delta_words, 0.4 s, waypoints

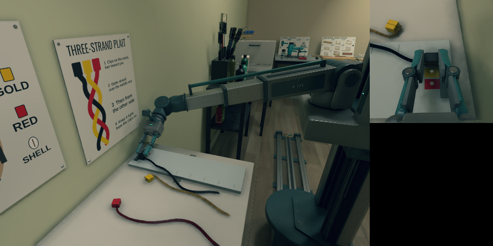R -173 451 690, -31 51 -80, -93 0 36, 21. Base. Camera 1271, -1 43 90, 100 2 0

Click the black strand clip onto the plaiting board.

R left 1 up 2 open 12 B500500500
